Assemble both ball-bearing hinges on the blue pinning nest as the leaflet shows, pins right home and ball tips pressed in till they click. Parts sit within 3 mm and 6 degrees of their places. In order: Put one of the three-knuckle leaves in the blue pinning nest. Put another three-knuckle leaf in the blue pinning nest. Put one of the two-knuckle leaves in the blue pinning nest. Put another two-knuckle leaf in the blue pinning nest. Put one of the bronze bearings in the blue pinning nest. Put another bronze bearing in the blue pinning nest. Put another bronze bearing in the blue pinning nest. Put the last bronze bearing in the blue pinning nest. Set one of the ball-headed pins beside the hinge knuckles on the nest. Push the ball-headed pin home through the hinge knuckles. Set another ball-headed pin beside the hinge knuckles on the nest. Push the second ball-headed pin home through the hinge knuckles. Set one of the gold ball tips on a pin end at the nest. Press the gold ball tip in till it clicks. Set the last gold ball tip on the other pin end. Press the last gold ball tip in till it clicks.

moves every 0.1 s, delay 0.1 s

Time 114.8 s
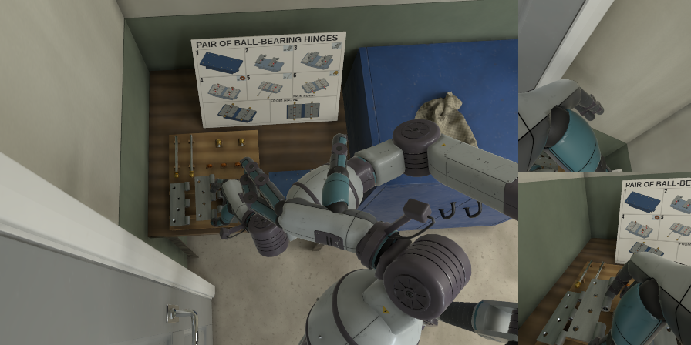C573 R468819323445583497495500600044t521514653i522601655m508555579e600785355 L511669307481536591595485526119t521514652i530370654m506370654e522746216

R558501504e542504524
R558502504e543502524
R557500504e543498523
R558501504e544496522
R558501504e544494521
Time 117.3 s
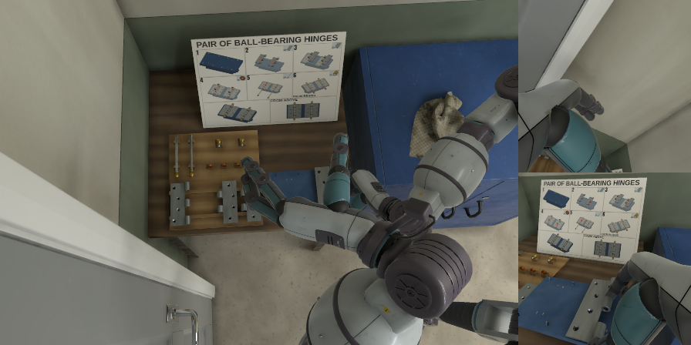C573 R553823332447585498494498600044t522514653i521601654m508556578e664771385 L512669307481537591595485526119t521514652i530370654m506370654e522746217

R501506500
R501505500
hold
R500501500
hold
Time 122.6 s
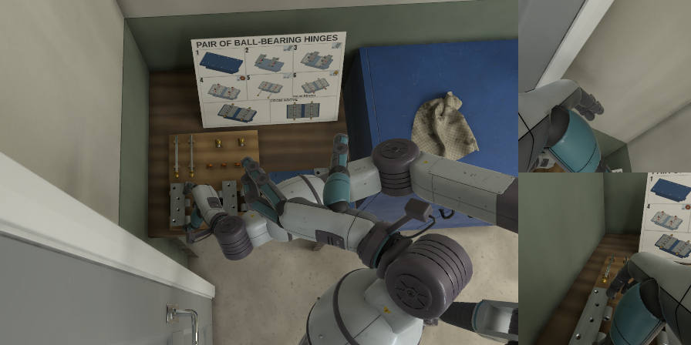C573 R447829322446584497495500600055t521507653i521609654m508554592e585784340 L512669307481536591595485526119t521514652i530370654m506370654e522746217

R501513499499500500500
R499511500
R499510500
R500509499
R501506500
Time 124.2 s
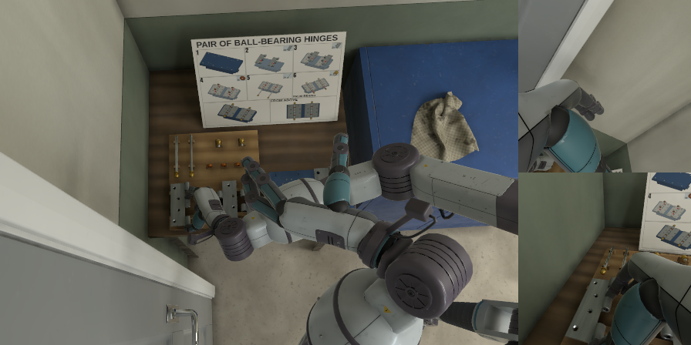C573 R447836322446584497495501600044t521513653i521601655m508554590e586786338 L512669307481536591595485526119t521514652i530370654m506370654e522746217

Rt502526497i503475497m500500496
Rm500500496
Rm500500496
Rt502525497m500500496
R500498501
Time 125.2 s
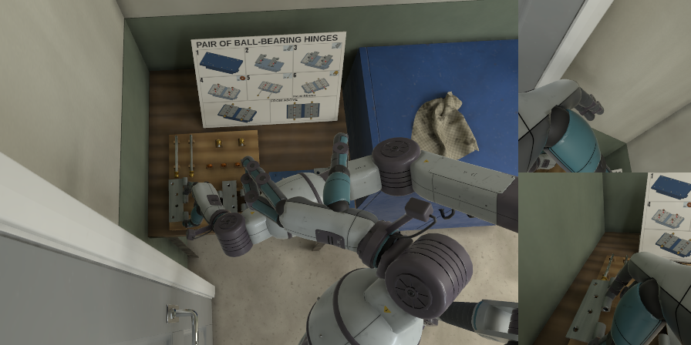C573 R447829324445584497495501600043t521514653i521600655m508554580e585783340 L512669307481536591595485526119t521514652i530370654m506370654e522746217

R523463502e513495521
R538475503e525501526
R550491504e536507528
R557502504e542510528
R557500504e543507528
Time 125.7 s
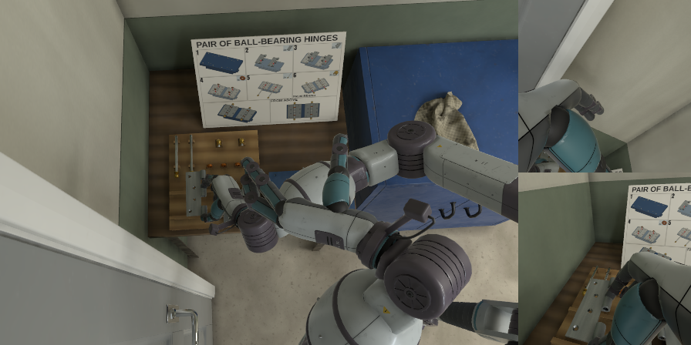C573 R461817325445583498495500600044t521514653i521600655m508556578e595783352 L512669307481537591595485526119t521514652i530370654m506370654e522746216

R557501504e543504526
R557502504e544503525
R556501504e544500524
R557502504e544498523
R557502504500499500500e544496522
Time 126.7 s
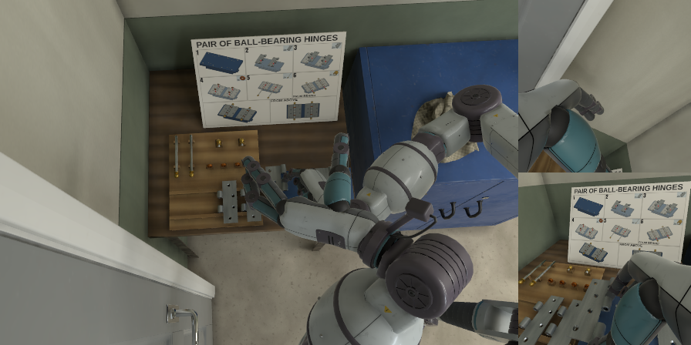C573 R520818330444582497494499600044t521514653i521600655m508556578e639782376 L512669307481536591596485526119t521514652i530370654m506370654e522746217

R505510500
hold
hold
R501499500
hold
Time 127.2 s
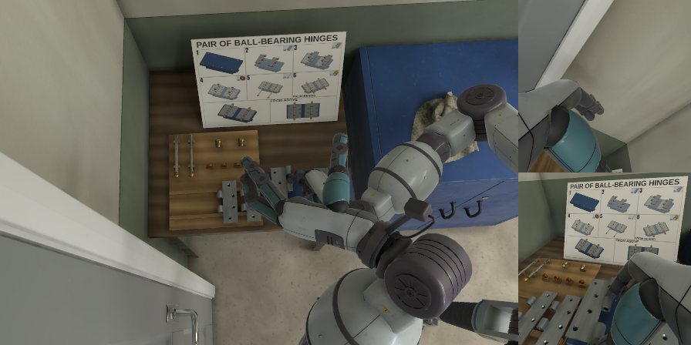C573 R522821330444583497494499600044t521514653i521600655m508556578e643782376 L512669307481536591595485526119t521514652i530370654m506370654e522746217

hold
R500503499501501498500
R500506498501501496500
R500508498501501497500
R500508499
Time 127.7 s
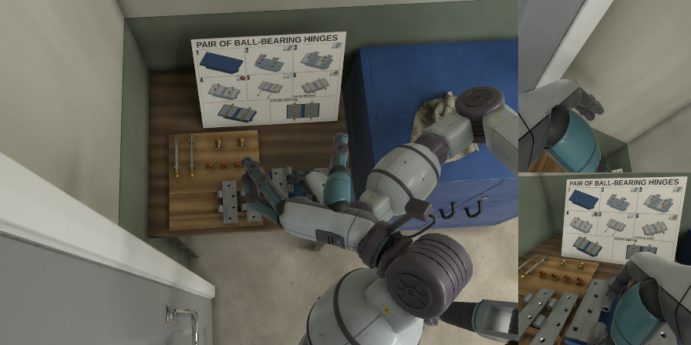C573 R522823330447585498495499600044t521514653i521600655m508556578e641783376 L512669307481537591595485526119t521514652i530370654m506370654e522746217

R501508500
R501506500
hold
hold
R500500500
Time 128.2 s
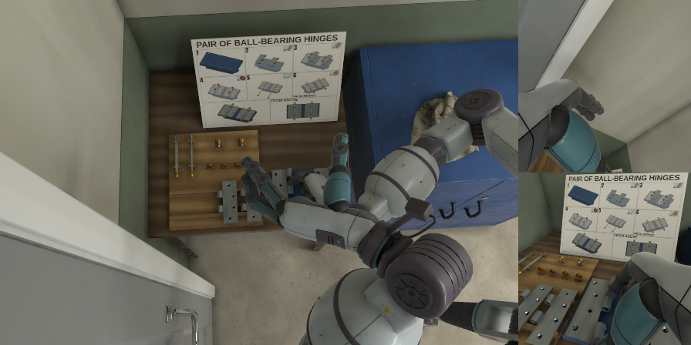C573 R522826330447585499495499600044t521514653i521600655m508556578e641784374 L512669307481536591595485526119t521514652i530370654m506370654e522746217

hold
R500500500t501519498i502481498
Rt500506500i501494500
Rt500499500i500501500
hold
hold
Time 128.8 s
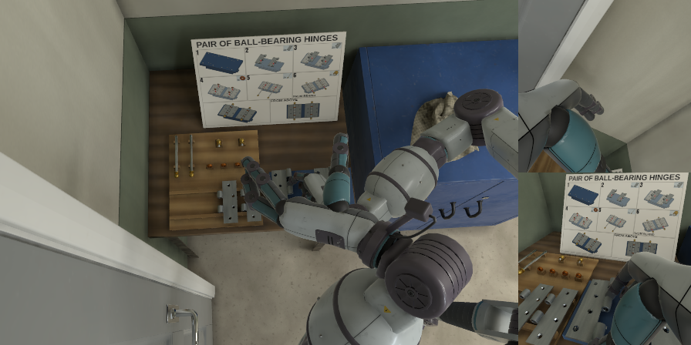C573 R522826330447585499495499600047t521512653i521602655m508556578e641784374 L512669307481536591595485526119t521514652i530370654m506370654e522746217

Rt500499500i500501500
Rt500498500i500502500
Rt500495500i500506500m500499504
Rt501495500i501506500m500498508
Rt500498500i500503500m500498509
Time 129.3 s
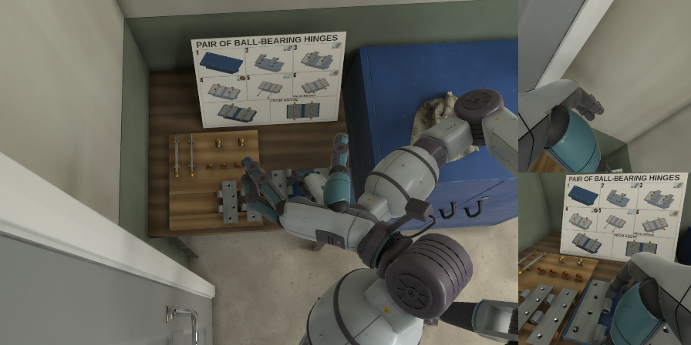C573 R522826330447585499495498600053t521508653i521607655m508555580e641784374 L512669307481536591595485526119t521514652i530370654m506370654e522746217

Rm500499509
Rt500501500i500499500m500500506
Rt500501500m500501504
Rm500501502
hold
R500498500m500500501
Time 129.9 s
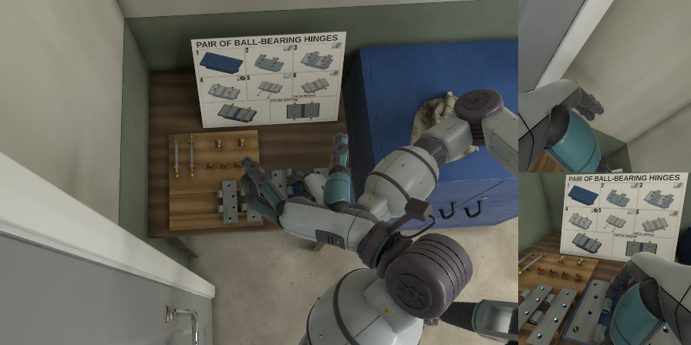C573 R522826330447585499495498600054t521507653i521608655m508554592e641784374 L512669307481536591595485526119t521514652i530370654m506370654e522746217

R500490498e496495503
R497481497
R482479498
R464484499t500501500i500499500
R450492500499499500500t500505500i500496500e463503487
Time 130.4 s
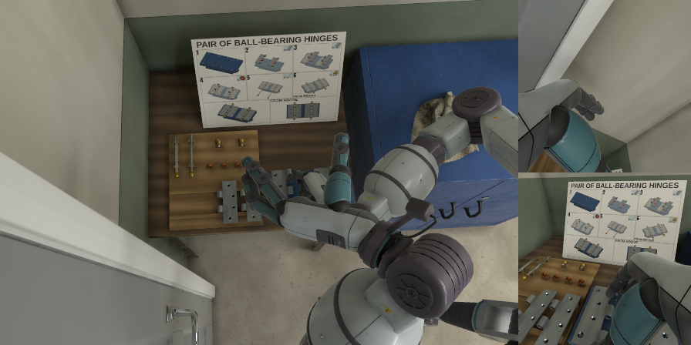C573 R520820329447585499495498600054t521507653i521608655m508554593e638783374 L512669307481536591595485526119t521514652i530370654m506370654e522746217

R444499501e461502485
R443502502500500501500t500504500i500496500e460503483
R444502501t500505500i500495500m500500499e460503480
R444502501500500502500t500501500i500499500m500500501e461501480
R445503501t500503500i500497500m500500499e463499479
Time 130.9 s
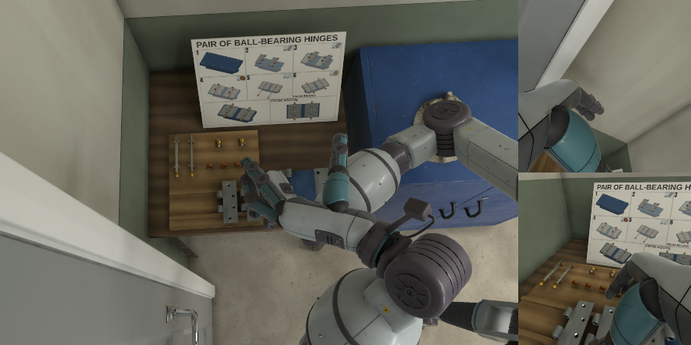C573 R492819329447585498495499600046t521512653i521603655m508554593e617785365 L512669307481537591595485526119t521514652i530370654m506370654e522746217

R455514501t500499500i500501500m500500501e471501481
R467522501500500501500
R483525501
R495519501
R501511501
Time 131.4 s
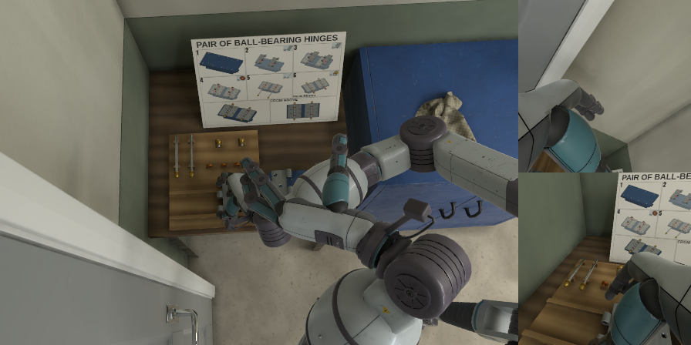C573 R471826329447585497495500600045t522513653i521603655m508554593e604786356 L511669307481537591595485526119t521514652i530370654m506370654e522746217

hold
hold
hold
hold
R500501500
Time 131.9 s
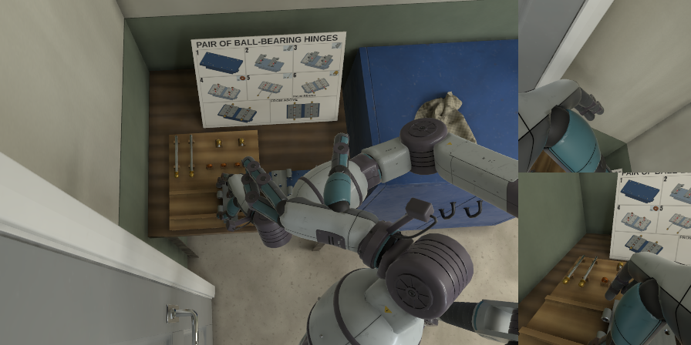C573 R471829329446584497495500600045t522513653i521603655m508554593e605787355 L512669307481536591595485526119t521514652i530370654m506370654e522746217

hold
R500501500
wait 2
R500505500
R500509500499499501500
R500512500
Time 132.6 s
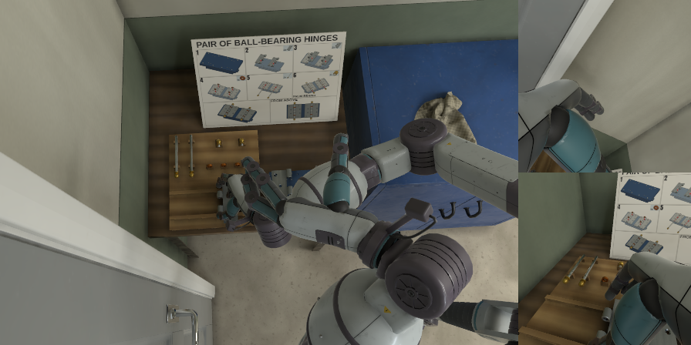C573 R471830329446584497495500600045t522513653i521603655m508554593e605788355 L512669307481536591595485526119t521514652i530370654m506370654e522746217

R500510501
R499509500e499500499
R499509500
hold
R501502500
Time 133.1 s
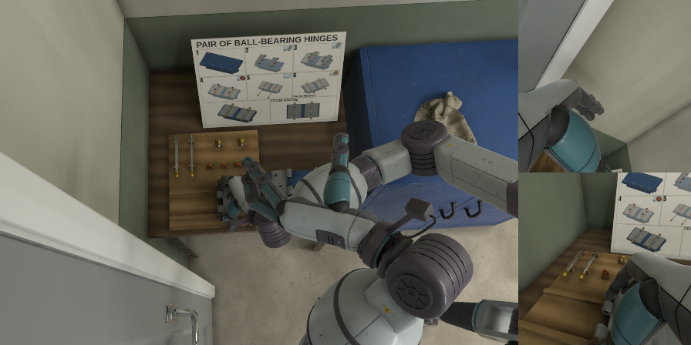C573 R471835329445584496494501600045t522513653i521603655m508554593e605789354 L512669307481536591595485526119t521514652i530370654m506370654e522746217

hold
Rt500504500i500497500
Rt500507500i500494500
Rt500510500i500490500
Rt500501500i500499500m500500499
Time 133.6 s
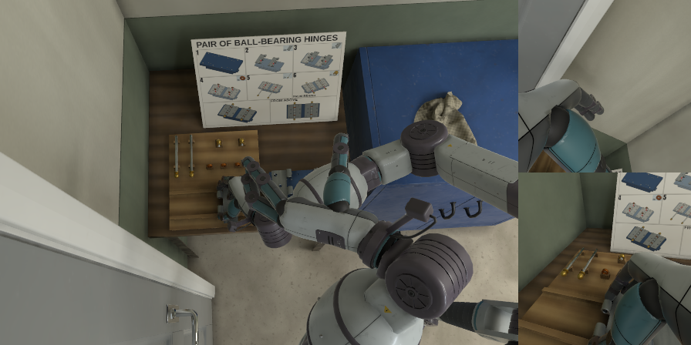C573 R471836330445583496494501600039t522517653i521599655m508554593e606789354 L512669307481536591595485526119t521514652i530370654m506370654e522746217

Rt500503500i501497500m500500497
Rt500503499i501496499m500499496
R500499500t500506499i501494499m500500496
R500496500i500493499m500500496
R500495500m500500496
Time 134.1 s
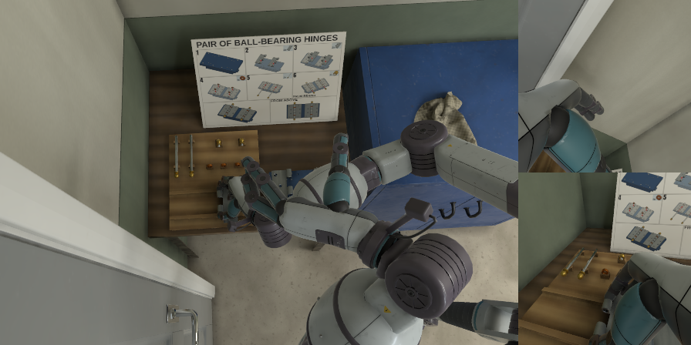C573 R471836330445584496494501600037t521518653i522598654m508554589e606789354 L512669307481536591595485526119t521514652i530370654m506370654e522746217

Rm500500496
Ri501495500m500500496
hold
Rm500501497
hold
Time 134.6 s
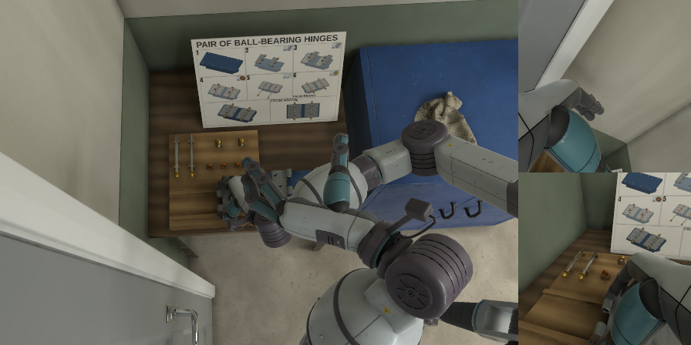C573 R471835330445583496494501600037t521518653i521597654m508554583e606789355 L512669307481536591595485526119t521514652i530370654m506370654e522746217

hold
R500498500
hold
hold
hold
R501493503t501507500i500492500
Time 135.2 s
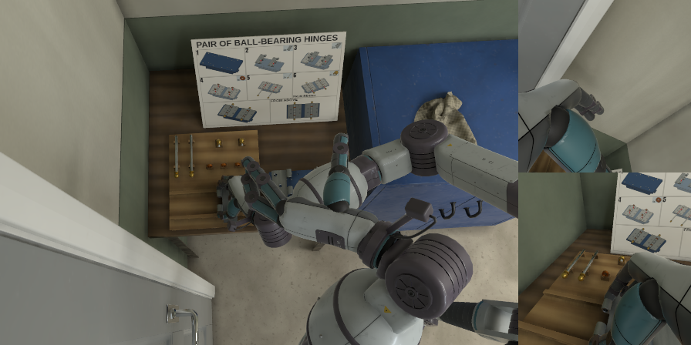C573 R471834330445583496494501600037t521519653i522597654m508555581e606789355 L512669307481536591595485526119t521514652i530370654m506370654e522746217

R501484505t502514499i502486499
R500473505500500499500t502521497i502479497
R501467502t502521497i503480497m500500498e495488508
R509461501500501499500t502523496i503478496e499486513
R521462501500500498500e507488516
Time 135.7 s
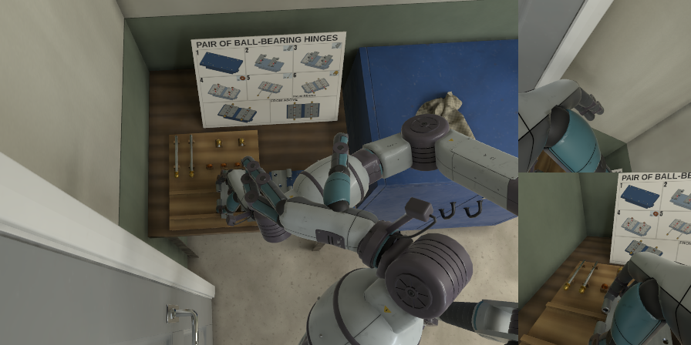C573 R471823331446584496494501600035t522520653i521596655m509555580e605786357 L512669307481536591595485526119t521514652i530370654m506370654e522746217

R536474502500500498500m500501499e520493519
R548489504500500498500e532497522
R555499504500500498500e539499522
R555501504500500498500e540498521
R554500504500500498500e540495521
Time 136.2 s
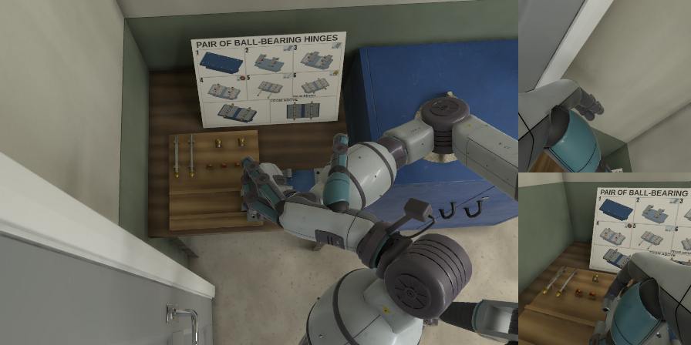C573 R490814333448585497494500600035t522520653i522596655m508556579e617782368 L512669307481537591595485526119t521514652i530370654m506370654e522746217

R555501504e541493520
R555502503500500498500e542492519
R555501504500500498500e541489518
R556501504500500497500e541486518
R556501504e541483518
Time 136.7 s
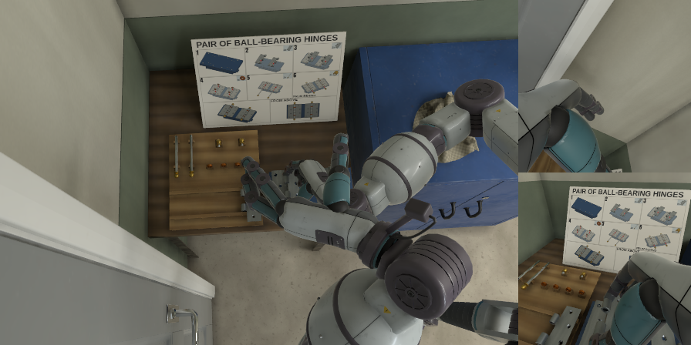C573 R522814335449586497494500600035t522520653i522596655m508556579e639778378 L512669307481536591596485526119t521514652i530370654m506370654e522746217

R555501504500500498500e541480517
R554502503e541478516
R549501503499500498500e536477513
R542503503e530478510
R528508502500500498500
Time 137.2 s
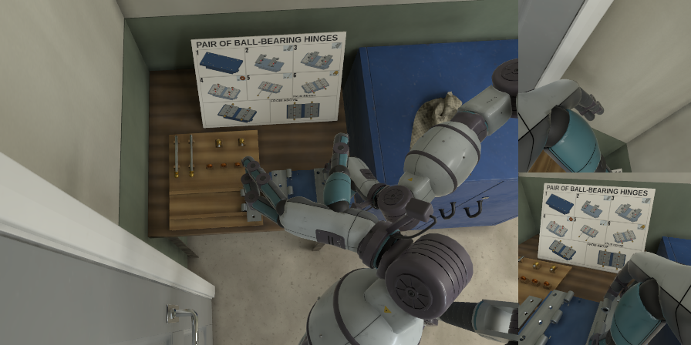C573 R548814338451587497494500600035t522520653i522596655m508556579e660768387 L512669307481536591596485526119t521514652i530370654m506370654e522746217

R514512501
R504510500
R501504500
hold
hold
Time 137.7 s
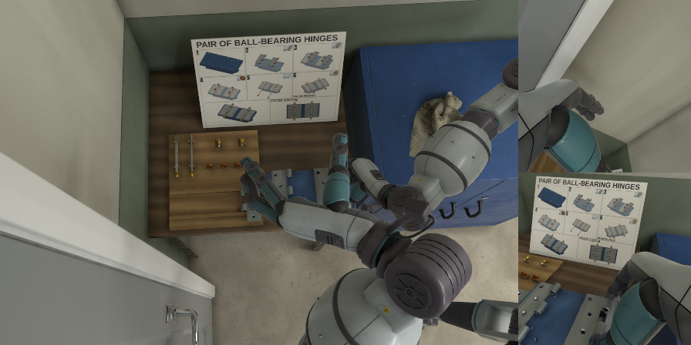C573 R554818338452588497494500600035t522520653i522596655m508556579e666765388 L512669307481536591595485526119t521514652i530370654m506370654e522746217

R500499500500500497500
R499500501500500495500
R497500501500500492500
R497501500501500490500
R497501500501500490500
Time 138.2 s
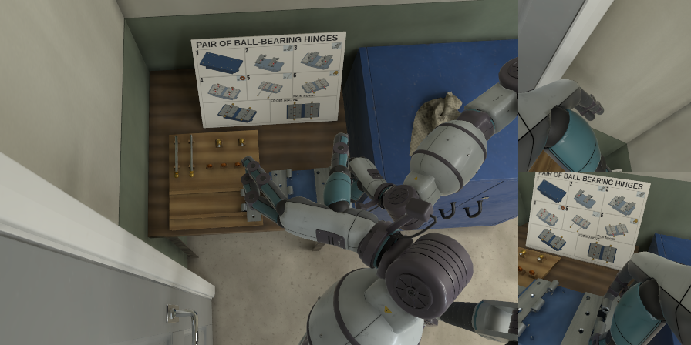C573 R554819338460592497494500600035t522520653i522596655m508556579e663766388 L512669307481537591595485526119t521514652i530370654m506370654e522746217

R498502500501500491500
R499503500
R500504500500500497500
R500506500
R500505500
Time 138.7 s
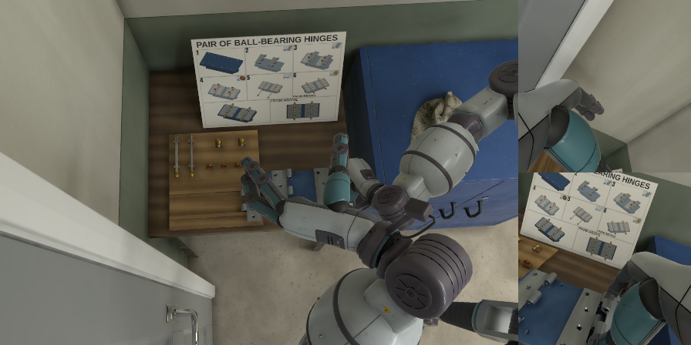C573 R553821338470595498494500600035t522520653i522596655m508556579e658769386 L512669307481537591595485526119t521514652i530370654m506370654e522746217

R500504500
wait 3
Rt501511499i501489499
Rt500499500i500499500
R500500500i500501500
hold
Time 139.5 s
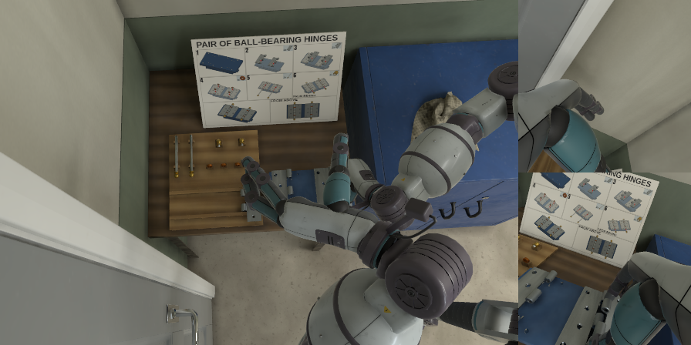C573 R553822338470595498494500600038t521518653i522597655m508556579e658770386 L512669307481536591595485526119t521514652i530370654m506370654e522746217

Rt500501500i500501500
Rt501500500
Rt500497500i500503500
Rt500496500i500504500
hold
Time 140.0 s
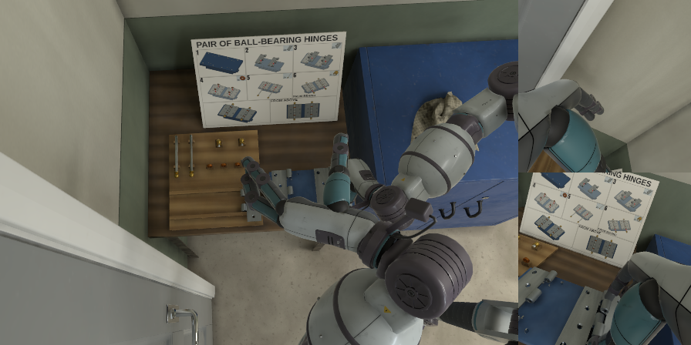C573 R553822338470595498494500600040t522517653i521599655m508556579e658770386 L512669307481536591595485526119t521514652i530370654m506370654e522746217

Rt500499500i500501500m500499505
R503496500m500498509
R509489500i500499500m500498509e504489506
R514485500m500500507
R516486501m500500505
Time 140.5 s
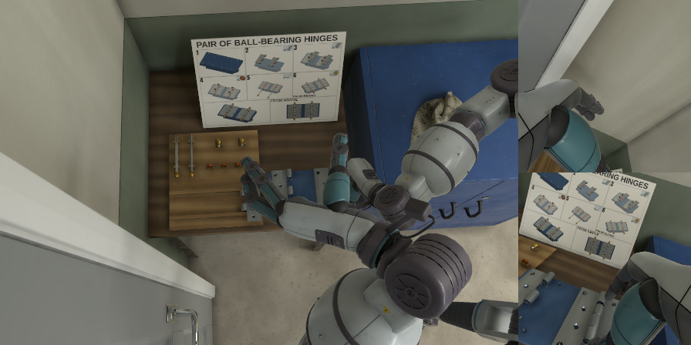C573 R556819338470595499494500600043t522514653i521602655m508554588e659768387 L512669307481536591595485526119t521514652i530370654m506370654e522746217

R512492501500500500500m500500504
R505496501
hold
hold
hold
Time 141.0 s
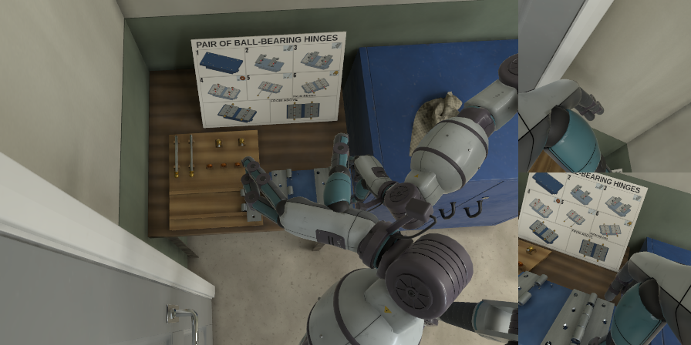C573 R560816339470595499494500600043t522514653i521601655m508554593e662764389 L512669307481536591595485526119t521514652i530370654m506370654e522746217

R494496497500500501500
R487493495500500502500t500498500i500502500
R473495495500500504500
R460499496500500504500
R450501496500500505500e467520487
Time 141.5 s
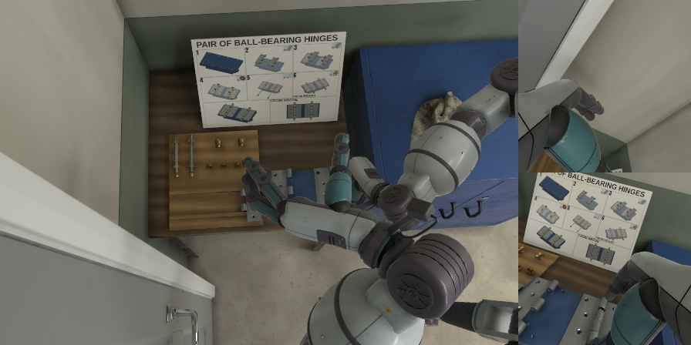C573 R554814337467594499494500600045t522513653i521603655m508554593e658767387 L512669307481536591595485526119t521514652i530370654m506370654e522746217

R447502495500500506500e465518486
R446502495500500507500e466517485
R446502495500500506500e466516484
R446501496500500506500e466514484
R446502496500500507500e467513483
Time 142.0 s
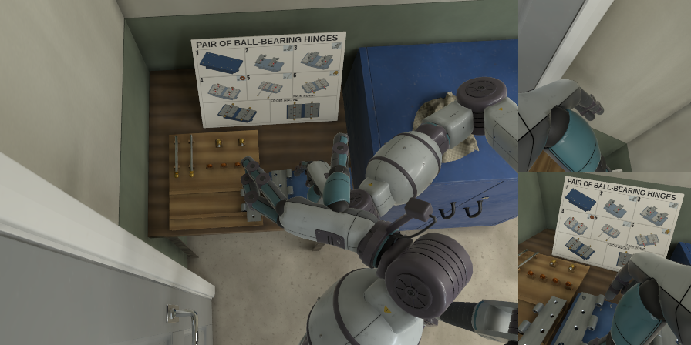C573 R523815334458591498495500600045t522513653i521603655m508554593e639777379 L512669307481537591595485526119t521514652i530370654m506370654e522746216

R446503496500499507500e468512483
R446502496500499507500e468510482
R447504495500500507500e469508481
R451510495500500507500e472508480
R466521497500500505500e483510484
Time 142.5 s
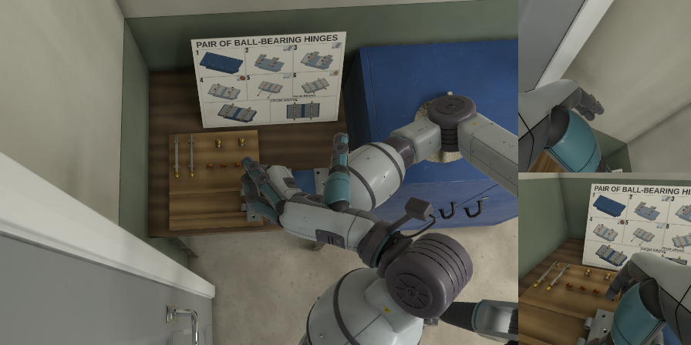C573 R495817331449586497494500600045t522513653i521603655m508554593e622783369 L512669307481537591595485526119t521514652i530370654m506370654e522746217

R483532499e495511488
R494530500e502510493
R499521500e504506496
R502512501
hold
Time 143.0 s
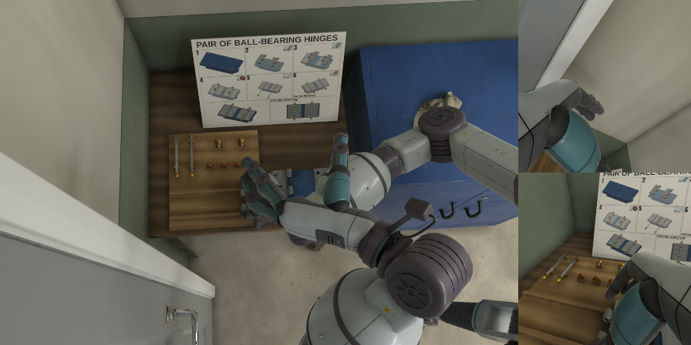C573 R488828331446584497494500600045t522513653i521603655m508554593e617787363 L512669307481537591595485526119t521514652i530370654m506370654e522746217

hold
hold
R500501500
hold
R500502500
R500506500499500501500
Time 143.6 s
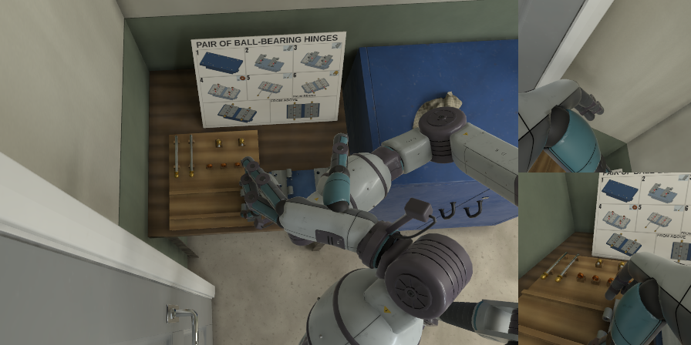C573 R488829331446584497494500600045t522513653i521603655m508554593e618787363 L512669307481536591595485526119t521514652i530370654m506370654e522746217

R501510501
R501512501500500501500
R500511501
R500510500
R500507500
